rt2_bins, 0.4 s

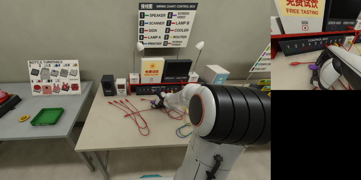R 656 -37 -1, 29 42 -86, 82 -57 0, 7, tips 24 47 155, 25 87 157, 9 62 105, -14 57 93, -31 55 84. Base. Head -3 37. Camera 28 152 622, 80 -4 -60, -5 -100 0

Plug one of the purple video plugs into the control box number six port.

0 128 128 130 128 128 128 245 128 128 128 128 127 127 128 128 128 128 128 128 128 128 128 128 128 128 128 128
